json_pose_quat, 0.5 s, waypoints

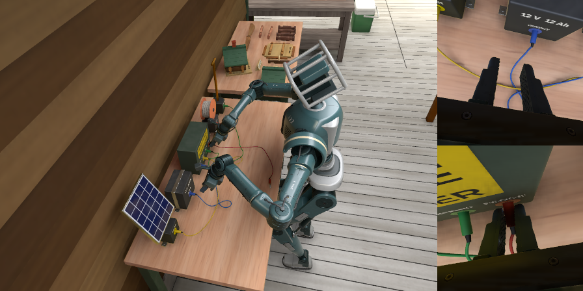R 554 -47 50, 54 0 -84, 0 -100 0, 13. L 463 365 185, 52 1 -85, 0 -100 -1, 27. Base. Camera 76 1189 1298, 24 -68 -69, -96 -25 -9
{"right": {"position": [0.554, -0.047, 0.050], "rotation": [0.000, 0.960, 0.003, 0.279], "gripper": 0.013}, "left": {"position": [0.463, 0.365, 0.185], "rotation": [0.005, -0.963, -0.001, -0.270], "gripper": 0.027}, "base": [0.000, 0.000, 0.000]}

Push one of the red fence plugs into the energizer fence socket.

{"right": {"position": [0.551, -0.048, 0.049], "rotation": [0.000, 0.957, 0.001, 0.290], "gripper": 0.000}, "left": {"position": [0.465, 0.365, 0.184], "rotation": [0.004, -0.963, -0.001, -0.269]}}
